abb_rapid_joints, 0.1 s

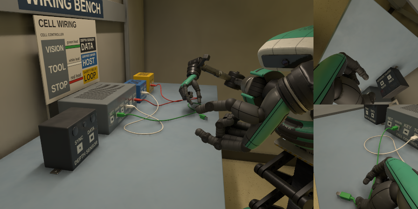R joints 132 110 -88 129 -56 66 -158, 422 -277 66, -13 60 -79, 98 20 -1, 16, tips 15 25 125, 15 69 125, 7 43 74, -10 40 66, -21 39 60. L joints 141 59 -96 71 128 -72 146, 703 279 215, 65 -76 -5, 5 -2 100, 15, tips 15 -25 124, 15 -69 126, 7 -43 74, -10 -40 66, -22 -39 60. Torso joints 76. Base. Camera 905 621 370, -30 -90 -30, -95 32 0
T_ROB_R: MoveAbsJ [132.3,109.5,-87.7,128.6,-56.4,66.4,-158.3], vmax, fine, tool0;
T_ROB_R: g_MoveTo 16.2;
T_ROB_R: Set_thumb [15.1,24.9,124.5];
T_ROB_R: Set_index [15.0,68.9,125.4];
T_ROB_R: Set_middle [6.5,43.3,74.2];
T_ROB_R: Set_ring [-9.7,40.3,66.0];
T_ROB_R: Set_little [-21.4,39.0,59.9];
T_ROB_L: MoveAbsJ [141.4,58.8,-96.0,71.0,128.2,-71.8,145.8], vmax, fine, tool0;
T_ROB_L: g_MoveTo 15.4;
T_ROB_L: Set_thumb [14.6,-25.4,124.5];
T_ROB_L: Set_index [15.4,-68.5,125.7];
T_ROB_L: Set_middle [6.5,-43.1,74.1];
T_ROB_L: Set_ring [-9.7,-40.0,66.1];
T_ROB_L: Set_little [-21.7,-39.1,59.5];
Set_torso [75.8];
Set_base [0.0,0.0,0.0];

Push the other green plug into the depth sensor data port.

T_ROB_R: MoveAbsJ [132.5,110.8,-89.6,130.2,-56.9,65.4,-159.0], vmax, fine, tool0;
T_ROB_R: g_MoveTo 16.5;
T_ROB_R: Set_thumb [15.0,24.4,124.5];
T_ROB_R: Set_index [15.0,68.7,125.3];
T_ROB_R: Set_middle [6.5,43.5,74.4];
T_ROB_R: Set_ring [-9.8,40.4,65.4];
T_ROB_R: Set_little [-21.2,39.0,60.0];
T_ROB_L: MoveAbsJ [141.3,58.8,-96.1,71.0,128.2,-71.7,145.7], vmax, fine, tool0;
T_ROB_L: g_MoveTo 15.8;
T_ROB_L: Set_thumb [14.8,-25.3,124.5];
T_ROB_L: Set_index [15.1,-69.1,125.8];
T_ROB_L: Set_middle [6.5,-43.3,74.1];
T_ROB_L: Set_ring [-9.8,-40.2,65.5];
T_ROB_L: Set_little [-21.5,-39.1,59.7];
Set_base [0.0,-0.1,0.0];
